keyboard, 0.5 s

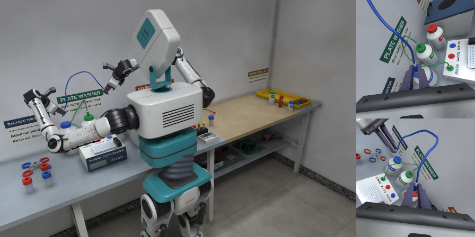R -443 434 1426, -61 62 49, 22 -46 86, 14. L -708 543 1378, 11 64 76, 77 43 -47, 14. Base. Camera 857, -2 41 91, 100 4 0

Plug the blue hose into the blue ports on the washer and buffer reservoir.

R> a23 f82 w1 k17 e17 j19 x14 L> a18 r3 w35 i1 q13 l25 x14
